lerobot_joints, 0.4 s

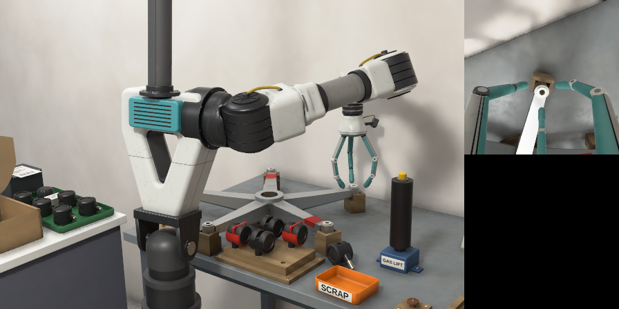R joints 109 34 -117 70 -74 80 2, 643 -198 88, -6 -5 -100, -86 -50 8, 63, tips 0 -38 200, 33 19 199, -33 19 199. Torso joints 275. Base. Camera -1116 -919 727, 81 52 -28, 54 -84 -4
{"j1.pos": 108.8, "j2.pos": 33.7, "j3.pos": -117.4, "j4.pos": 70.3, "j5.pos": -73.6, "j6.pos": 79.8, "j7.pos": 1.7, "grip.pos": 36, "thumb_x.pos": 0.0, "thumb_y.pos": -37.6, "thumb_z.pos": 199.6, "index_x.pos": 32.6, "index_y.pos": 19.1, "index_z.pos": 199.4, "middle_x.pos": -32.6, "middle_y.pos": 19.0, "middle_z.pos": 199.3, "t1.pos": 275.0, "forward.pos": 0.0, "left.pos": 0.0, "turn_left.pos": 0.0}

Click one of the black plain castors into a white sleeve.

{"j1.pos": 111.3, "j2.pos": 35.9, "j3.pos": -117.4, "j4.pos": 74.8, "j5.pos": -73.8, "j6.pos": 81.4, "j7.pos": 5.2, "grip.pos": 36, "thumb_x.pos": 0.0, "thumb_y.pos": -37.3, "thumb_z.pos": 199.4, "index_x.pos": 33.3, "index_y.pos": 19.3, "index_z.pos": 199.5, "middle_x.pos": -32.9, "middle_y.pos": 19.1, "middle_z.pos": 199.3, "t1.pos": 275.0, "forward.pos": 0.0, "left.pos": -0.1, "turn_left.pos": 0.0}
